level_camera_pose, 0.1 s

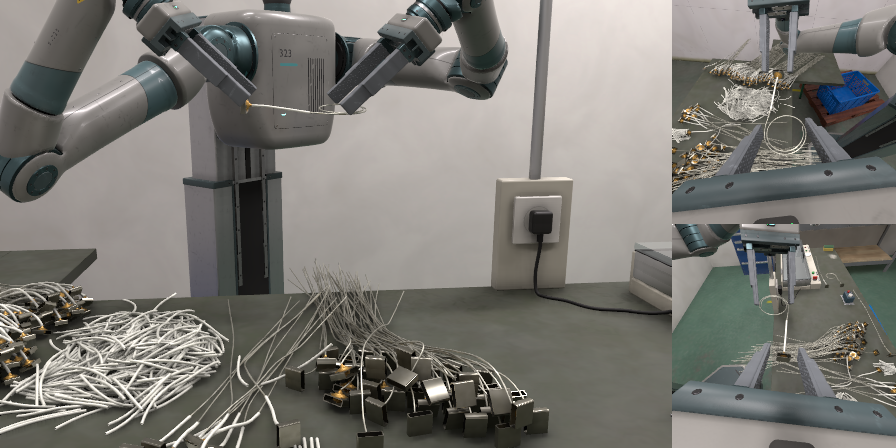R -142 10 972, 72 69 9, -3 16 -99, 50. L 12 22 1009, -73 68 -7, -23 -16 96, 78. Camera 362, 0 22 98, 100 1 0
R464503493572569509497516401050 L503506502427568493477484596078

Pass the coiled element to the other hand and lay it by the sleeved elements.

R465503493572569509497516401050 L503506502427568493477484596072
